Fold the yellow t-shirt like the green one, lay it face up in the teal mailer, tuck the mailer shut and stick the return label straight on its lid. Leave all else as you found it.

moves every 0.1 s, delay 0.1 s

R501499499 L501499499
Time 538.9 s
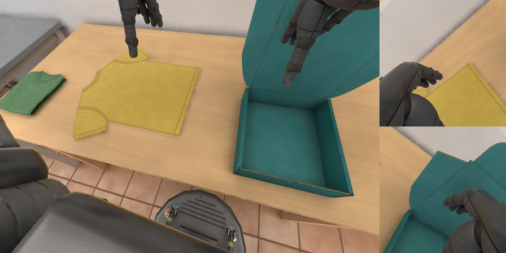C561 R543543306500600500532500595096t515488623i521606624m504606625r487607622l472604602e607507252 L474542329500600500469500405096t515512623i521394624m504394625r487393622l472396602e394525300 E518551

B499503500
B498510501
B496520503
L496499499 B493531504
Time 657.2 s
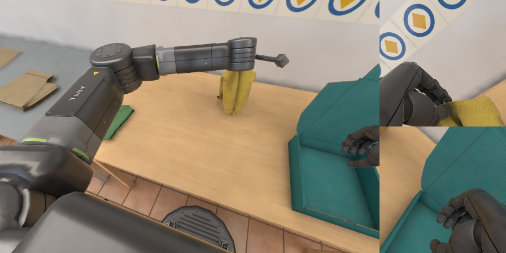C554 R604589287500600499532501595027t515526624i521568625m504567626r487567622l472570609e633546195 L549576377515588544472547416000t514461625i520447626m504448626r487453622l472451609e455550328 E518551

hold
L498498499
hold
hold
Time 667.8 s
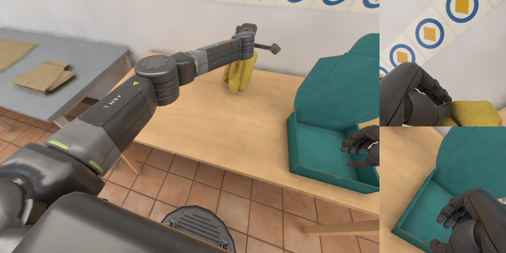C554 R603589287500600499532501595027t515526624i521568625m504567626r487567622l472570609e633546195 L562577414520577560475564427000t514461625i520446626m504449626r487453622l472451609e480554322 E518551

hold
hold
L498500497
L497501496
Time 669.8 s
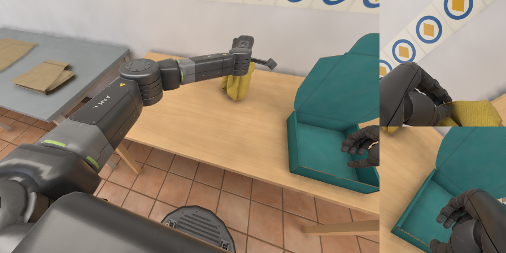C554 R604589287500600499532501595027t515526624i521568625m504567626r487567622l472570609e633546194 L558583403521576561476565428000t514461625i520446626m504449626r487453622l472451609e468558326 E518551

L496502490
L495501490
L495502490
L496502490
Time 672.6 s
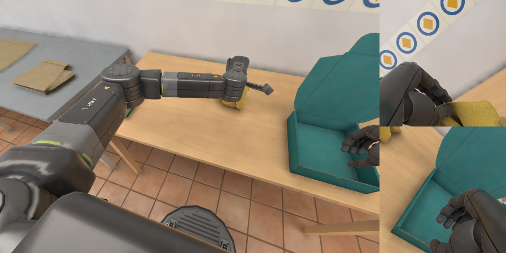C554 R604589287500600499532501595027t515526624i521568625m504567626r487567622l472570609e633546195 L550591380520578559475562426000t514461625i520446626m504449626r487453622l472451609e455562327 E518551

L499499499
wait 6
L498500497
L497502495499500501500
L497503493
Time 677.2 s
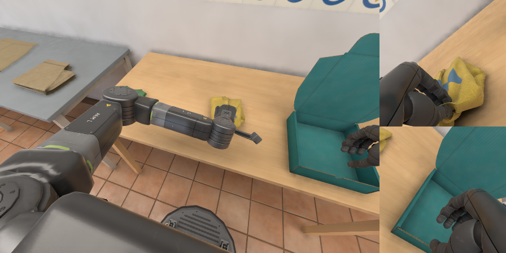C553 R604589287500600499532500595027t515526624i521568625m504567626r487567622l472570609e634546195 L538623343511594533470535411000t514461625i520447626m504448626r487453622l472451609e448577324 E518551

L496506492497500501500
L497506492497500501500
L497505493497500501500e502499500
L497505494497500501500
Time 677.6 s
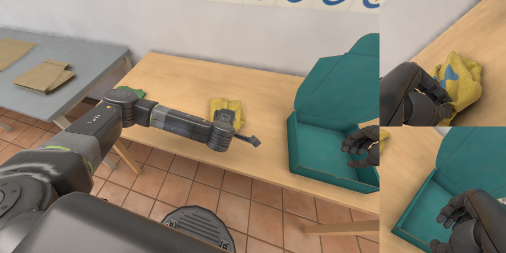C553 R604589287500600499532500595027t515526624i521568625m504567626r487567622l472570609e634546195 L537626340510595530469532410000t514461625i520447626m504448626r487453622l472451609e448578323 E518551

L497504494498500501500
L497504495498500501500
L498504495498500501500
L498502497
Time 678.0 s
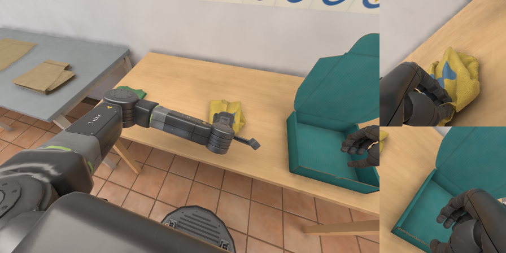C553 R604589287500600499532501595027t515526624i521568625m504567626r487567622l472570609e634546195 L536628337508596527469528409000t514461625i520447626m504448626r487453622l472451609e448579323 E518551

hold
hold
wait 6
L499499500498500500500t505467484i499520491m500510495
L499499500496500500500t504478490i500511495m500503497r500494501l499494501
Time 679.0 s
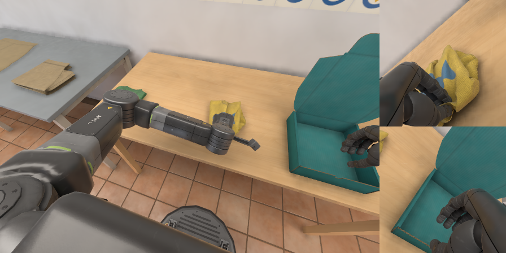C553 R604589287500600499532500595027t515526624i521568625m504567626r487567622l472570609e634546195 L536628337508596525469527409000t514461625i521447626m504449626r487453622l472451609e448579323 E518551

L499499500495499501500t502501498i500494499m500489500r499484501l497485501
L499499499495499501500t501517500i499488499m501481500r499477500l500477500
L499499499494500501500t501521501i499484500m501485500r500481500
L498499498493500502500t500517501i500485500m500489500r501490499
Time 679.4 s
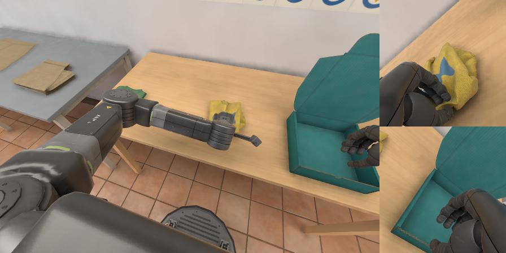C553 R604589287500600499532500595027t515526624i521568625m504567626r487567622l472570609e634546195 L536628336507598518469519407025t515473625i520435625m504432626r486431622l471429610e447578323 E518551

L498499497493500503500t500506500i501492500r501496499l501496499
L498499496493500503500
L498499495492500502500
L497498495493500502500
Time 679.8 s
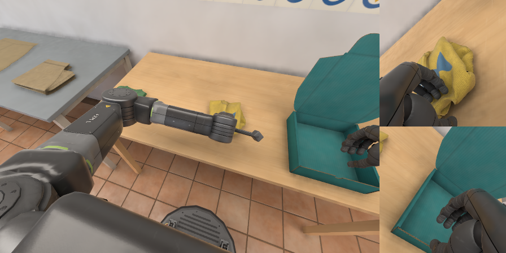C553 R604589287500600499532500595027t515526624i521568625m504567626r487567622l472570609e634546195 L535628334503600507469508405037t515479625i521427625m504427626r487427621l472425609e448578324 E518551

L497496495495501501500
L496493494497503501500
L495489494498504501500e496489504
L495485494499503501500e496488504
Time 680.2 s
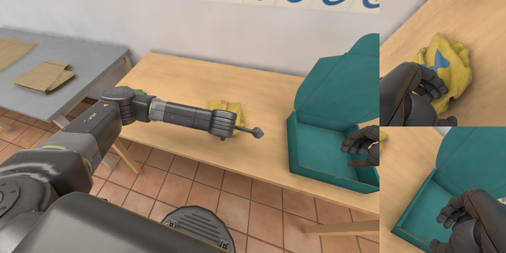C553 R604589287500600499532501595027t515526624i521568625m504567626r487567622l472570609e634546195 L534626332501600502465502406037t515479625i521427625m504427626r487427621l472425609e447575324 E518551

L495483496499503500500
L495482497498504500500
L494483501499506500500
L494484503500509500500
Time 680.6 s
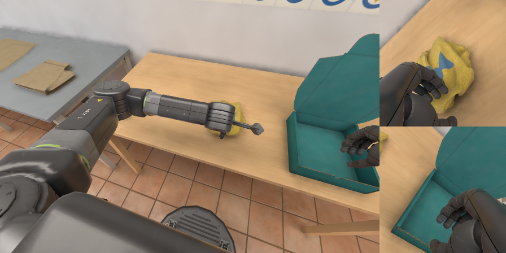C553 R604589287500600499532500595027t515526624i521568625m504567626r487567622l472570609e634546195 L532620331501600500461500408037t515479625i521427625m504427626r487427621l472425609e445572325 E518551

L494484507500510500500
L493484510500510500500
L492484513500510500500
L491484515500510500500
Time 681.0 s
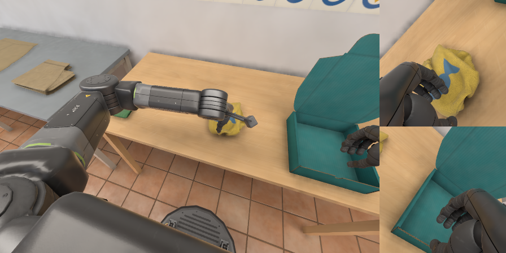C553 R604589287500600499532501595027t515526624i521568625m504567626r487567622l472570609e634546195 L530613335500600500447500415037t515479625i521427626m504427626r487427621l472425609e437567326 E518551

L490484518500510500500
L489483521500510500500
L488483524500510500500
L488482527500510499500
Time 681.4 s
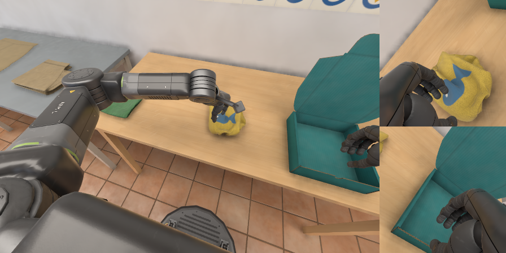C553 R604589287500600499532500595027t515526624i521568625m504567626r487567622l472570609e634546195 L526606343500600500435500424037t515479625i521427626m504427626r487427621l472425609e430562326 E518551

L487482530500510499500
L486482532500510500500
L486482534500511500500e490486499
L486482534500510500500
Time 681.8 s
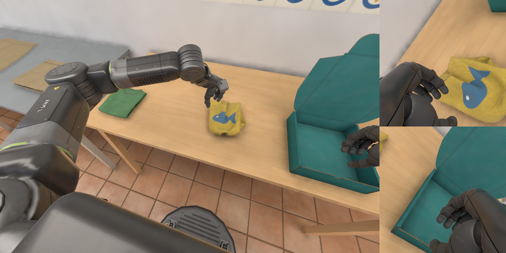C553 R604589287500600499532501595027t515526624i521568625m504567626r487567622l472570609e634546195 L521599356500600499424500435037t515479625i521427626m504427626r487427621l472425609e425557325 E518551

L491488522500506500500
hold
hold
hold
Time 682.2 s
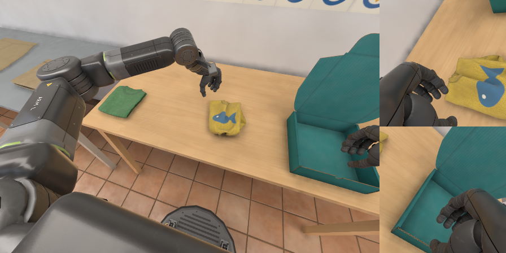C554 R604589287500600499532501595027t515526624i521568625m504567626r487567622l472570609e634546194 L519596362500600499421500439037t515479625i521427625m504427626r487427621l472425609e424555325 E518551

L499499499
hold
L499500499
hold
hold
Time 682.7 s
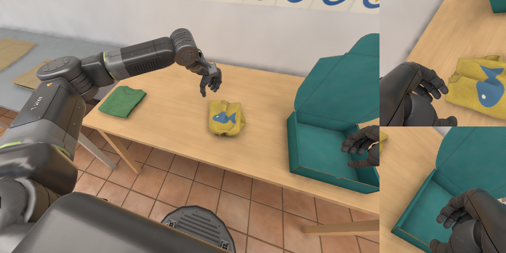C553 R604589287500600499532501595027t515526624i521568625m504567626r487567622l472570609e634546194 L519596362500600499421500439037t515479625i521427626m504427626r487427621l472425609e424555325 E518551

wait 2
R495499501500500502500
R490499502501501506500
R483499504502501511500 L499499500
R476499506502502515500
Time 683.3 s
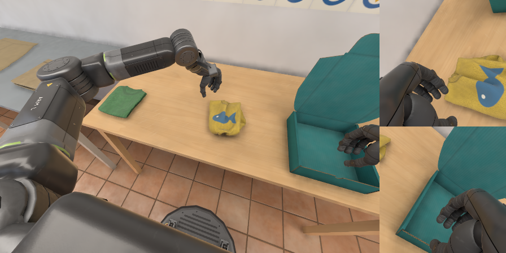C554 R600589288492600501533502594027t515526624i521568625m504567626r487567622l472570609e634546195 L519597362500600499421499439037t515479625i521427626m504427626r487427621l472425609e424555325 E518551

R470498509502503520500
R464496510502505525500
R458492511501506529500
R454487511500507534500
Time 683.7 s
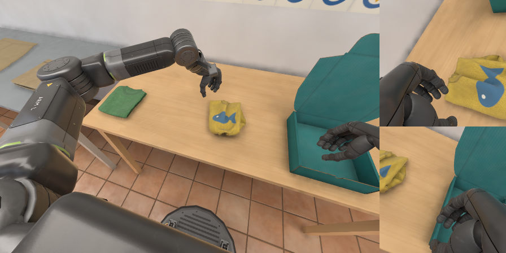C554 R587588292464593504536510593027t515526624i521568625m504567626r487567622l472570609e634545197 L519596362500600499421499439037t515479625i521427625m504427626r487427621l472425609e424555325 E518551

R452481513498510539500
R452475514496512543500
R455468516493514546500
R459462519490516551500
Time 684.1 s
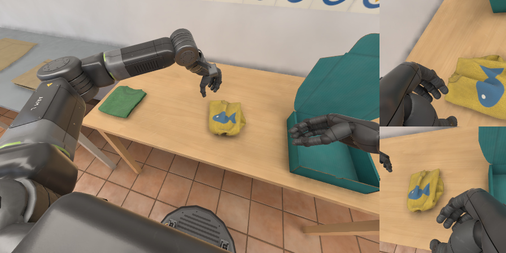C554 R566578298421560510537535586027t515526624i521568625m504567626r487567622l472570609e635545203 L519596362500600499421499439037t515479625i521427626m504427626r487427621l472425609e424555325 E518551

R466457522487518554500
R476454526484520558500e500499518
R487454531480521560500
R500458536477522562500
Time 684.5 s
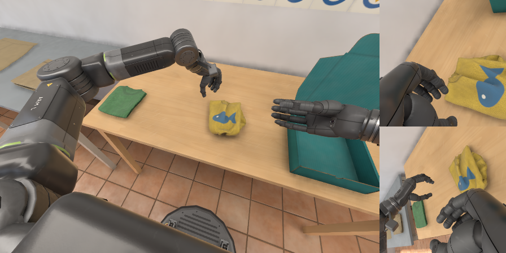C554 R553555311408482534508576564027t515526624i521568625m504567626r487567622l472570609e635545212 L519596362500600499421500439037t515479625i521427626m504427626r487427621l472425609e424555325 E518551

R513466539474523564500
R523477539472522563500
R526489536471520560500
R524498530472518557500
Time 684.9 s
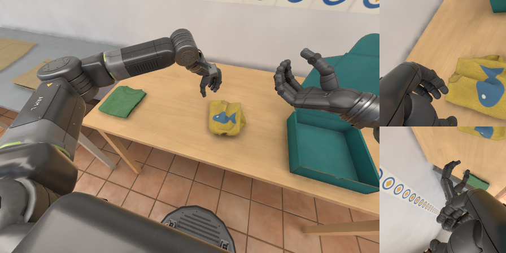C554 R563544329464442573450578538027t515526624i521568625m504567626r487567622l472570609e635547220 L519597362500600499421499439037t515479625i521427626m504427626r487427621l472425609e424555325 E518551

R524502524473517555500
R527506519473517554500
R529511515474518555500
R527517510474519554500
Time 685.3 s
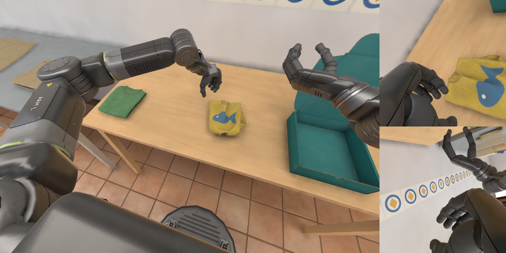C554 R577548339524471593412533533027t515526624i521568625m504567626r487567622l472570609e634548225 L519597362500600499421500439037t515479625i521427625m504427626r487427621l472425609e424555325 E518551

R522524505474519551500
R516528500475520549500
R510532495475520546500
R504533490476519543500
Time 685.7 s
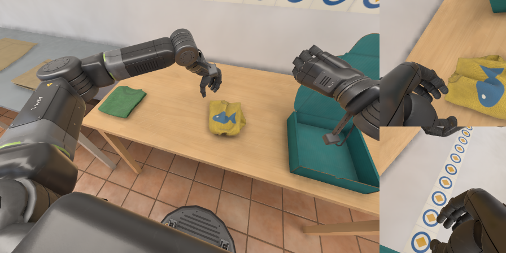C554 R586562339549533581418485556027t515526624i521568625m504567626r487567622l472570609e634550229 L519597362500600499421500439037t515479625i521427626m504427626r487427621l472425609e424555325 E518551

R500531486477519540500
R496529482477519536500
R493527480477518532500
R490524479478517529500e498506507
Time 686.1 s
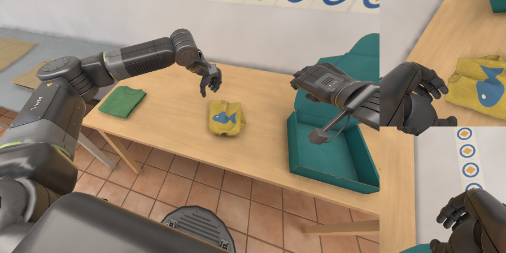C554 R584577331536579549450472582027t515526624i521568625m504567626r487567622l472570609e633551231 L519597362500600499421500439037t515479625i521427626m504427626r487427621l472425609e424555325 E518551

R489520479480516525500
R488517478481515521500
R488513479483513518500
R488510480485511515500
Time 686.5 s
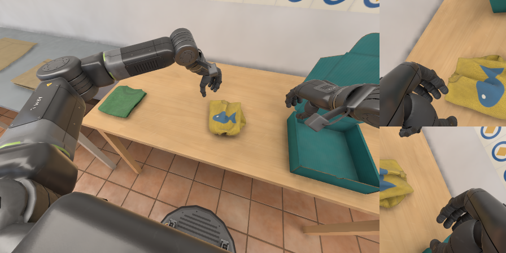C554 R579585321515597519477485596027t515526624i521568625m504567626r487567622l472570609e632552233 L519596362500600499421500439037t515479625i521427626m504427626r487427621l472425609e424555325 E518551

R490507483487509512500
R492505486489507509500
R494504489492506506500
R496502492495504504500
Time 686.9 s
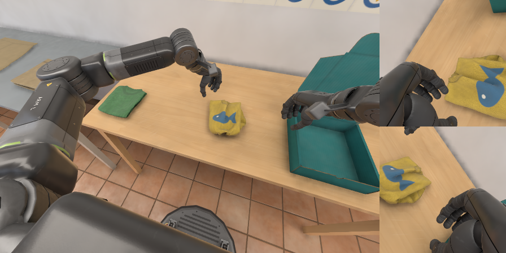C554 R575588315502600503489498599027t515526624i521568625m504567626r487567622l472570609e632552234 L519596362500600499421500439037t515479625i521427626m504427626r487427621l472425609e424555325 E518551

R497500495497502502500
hold
hold
hold
R498501509501499501500t500495500i500505500m500505499r500505500l500505500 L500501503500500499500t500501500i500499500m500499500r500499500l500498500
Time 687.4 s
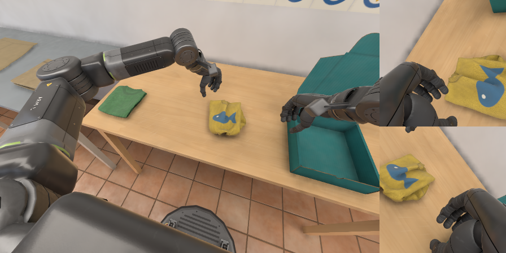C554 R574589314500600500491500600027t515526624i521568625m504567626r487567622l472570609e632552234 L519596362500600499421500439037t515479625i521427625m504427626r487427621l472425609e424555325 E518551

R496502518501498501500t500494500i500506500m500507499r500507500l500507500 L502504507500500498500
R494504524501498501500m500506500 L503507510500500498500r500499500
R494505527501498501500 L503508512499501497500
R493507529501497502500t500499500 L503508512499501497500
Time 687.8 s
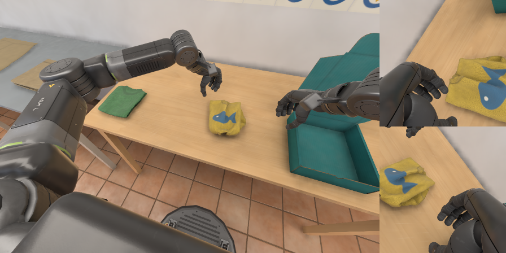C554 R573590322498600501489499599038t515521624i521573625m504574625r487574622l472576609e630554241 L520599365502600499421501439039t515480625i521426626m504426626r487426621l472423609e425557325 E518551

R493508531501497502500 L504509513500500497500
R492509533501497502500 L505510513500500497500
R492511534502497502500 L504512513499501496500
R492513535502496503500 L504513514499501496500
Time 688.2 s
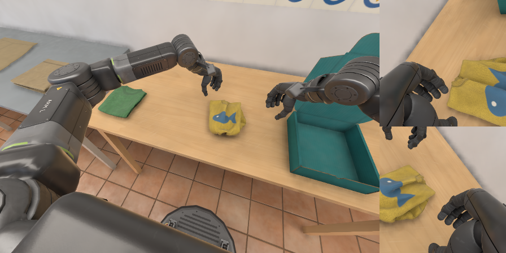C554 R570594335495600501484498599039t515520624i521574625m504574625r487574622l472577609e625557251 L522603371507600498420504440039t515480625i521426626m504426626r487426621l472423609e428561325 E518551

R492514535502496503500 L504513514500500496500
R491515535502497502500 L505514513500500496500
R491516535502497502500 L505514512499501497500
R491517534502497502500 L505515511499501498500
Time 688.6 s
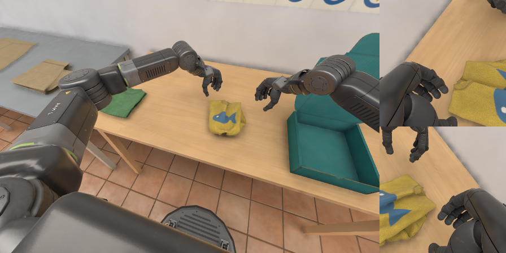C554 R567601350492600503479496598039t515520624i521574625m504574625r487574622l472577609e617562261 L524609376512599496420507440039t515480625i521426626m504426626r487426621l472423609e432565325 E518551

R491518533502497502500 L505514510
R491519531 L506516508
R492521529501499501500 L506515508
R492521527501498501500 L507515507
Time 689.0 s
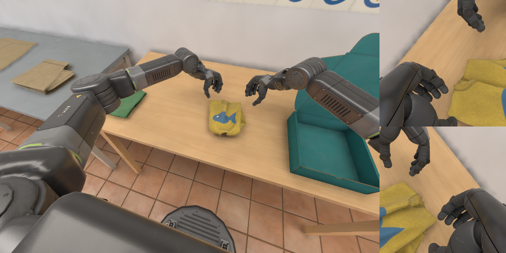C554 R563609364489599504476494597039t515520624i521574625m504574625r487574622l472577609e608566269 L527616381513599495420508441039t515480625i521426626m504426626r487426621l472423609e437569325 E518551

R492521525 L507514506e514504500
R493520522501499501500 L507513505
R494519520501499501500 L506511504
R495517517 L505511502
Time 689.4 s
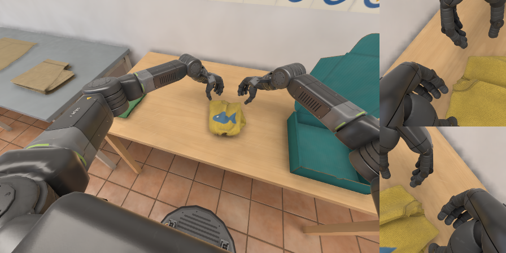C554 R560617374488599504474493596039t515520624i521574625m504574625r487574622l472577609e599569275 L529622383513599495420508441039t515480625i521426626m504426626r487426621l472423609e441570325 E518551

R495515514501499500500 L505509502
R497508507
R499502501501500500500 L501501499
hold
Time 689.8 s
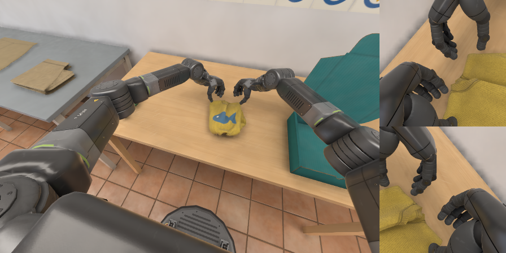C554 R559624380487599504472492596039t515520624i521574625m504574625r487574622l472577609e591572279 L531626385513599495420508441039t515480625i521426626m504426626r487426621l472423609e445572324 E518551

hold
hold
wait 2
L501498499
hold
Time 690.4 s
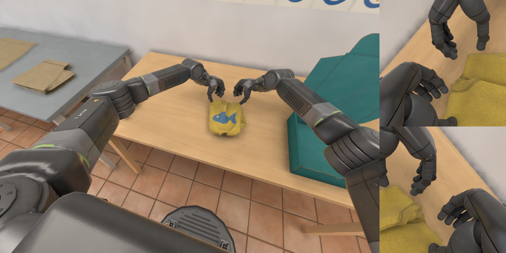C554 R559624380487599505472492596039t515520624i521574625m504574625r487574622l472577609e591572279 L531626385513599495420508441039t515480625i521426626m504426626r487426621l472423609e445572324 E518551

hold
hold
R499502500500501500500 L501502499501498500500
R499506500500502499500 L501505499501497501500
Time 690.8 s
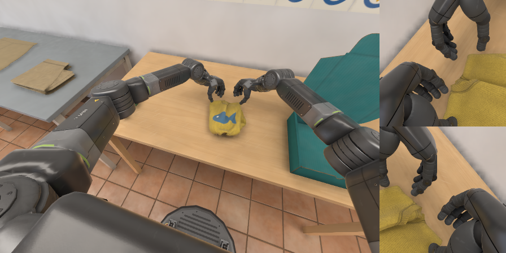C554 R559624380487599505473492596039t515520624i521574625m504574625r487574622l472577609e591572279 L532626385513599496420508440039t515480625i521426626m504426626r487426621l472423609e445572324 E518551

R498510500499503499500 L502507499500497501500
R498511500499504499500 L502507500500496501500
R497512500499504499500 L502509500500496502500
R498512499499504499500 L502508500500496502500
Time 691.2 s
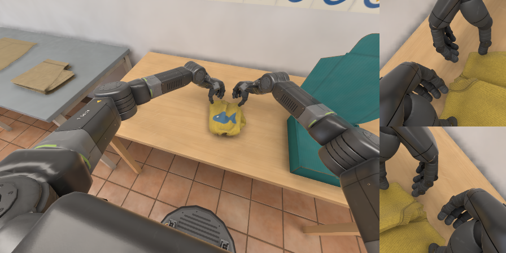C554 R558629381489599504478494597039t515520624i521574625m504574625r487574622l472577609e589574280 L532630385512599496423507436039t515480625i521426626m504426626r487426621l472423609e447573324 E518551

R498510499499504499500e494500503 L503507499500496501500
R498508500500503499500 L502506499500496501500
R499503500500502499500
hold
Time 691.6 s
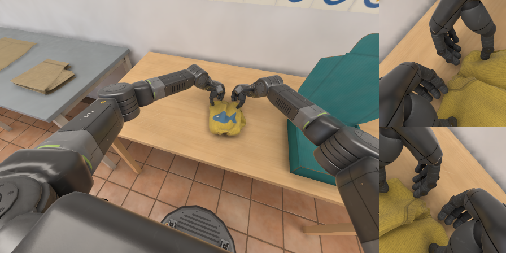C554 R557633381490599503482495598039t515520624i521574625m504574625r487574622l472577609e587574281 L533633385510599497427505432039t515480625i521426626m504426626r487426621l472423609e448574324 E518551

hold
hold
hold
hold
R500499498 L500499499
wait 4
L500499499
R500501499 L500500499
R500502499 L500501499
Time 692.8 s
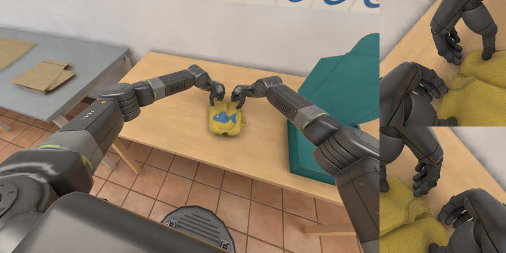C554 R557633381490599503482495598039t515520624i521574625m504574625r487574622l472577609e587574281 L533633385510599497427505432039t515480625i521426626m504426626r487426621l472423609e449574324 E518551

R499502498 L501502499
R499501499 L501502499
R500502499 L500502498
L500502498
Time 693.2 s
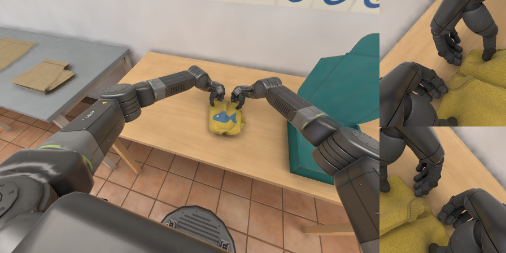C554 R557634381490599503482495598039t515520624i521574625m504574625r487574622l472577609e586575281 L533634386510599497427505432039t515481625i521426626m504426626r487426621l472423609e449575324 E518551

R500501499
R500502499 L500502499
L500502499
Rt500499501
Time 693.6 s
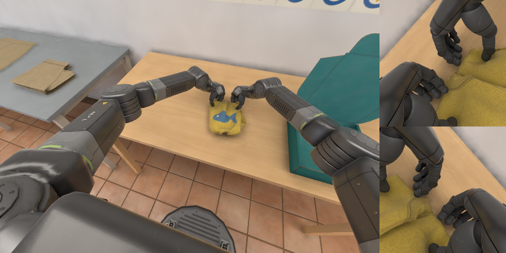C554 R557635381490599503482495598039t515520624i521574625m504574625r487574622l472577609e586575281 L534635386510599497427505432039t515480624i521426626m504426626r487426621l472423609e450575324 E518551

hold
L500503499
hold
hold
Rt500499500 L500502498
hold
hold
L500502499
Rt500499500 Lt501500500
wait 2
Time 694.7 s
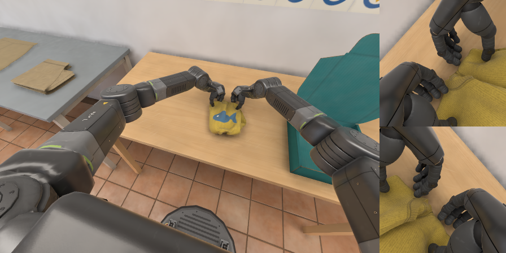C554 R557634381490599503482495598040t515519624i521574625m504574625r487574622l472577609e586575282 L534635386510599497427505432039t515481624i521426626m504426626r487426621l472423609e450575324 E518551

hold
Rt500500499m500499500r500499500 Li500501500m500501500l500501500
R500502498500500500500t500505500i500496500m500495500r500495500l500495500 L499502498500500501500t500495500i500505500m500506500r500505500l500505500
R500502497498500500500 L499502497499500502500
R500501496497500500500i500496500m500495500r500495500l500495500 L498502497498500502500i500506500m500506500r500505500l501505500
R500502496497500500500t500504500i500496500m500495500r500495500l500495500 L498502497498500502500t500496500i500506500m500506500r500505500l501505500
R500501496498500499500t500504500i500496500m500495500r500495500l500495500 L498502497498500502500t501496500i500506500m500506500r500505500l500505500
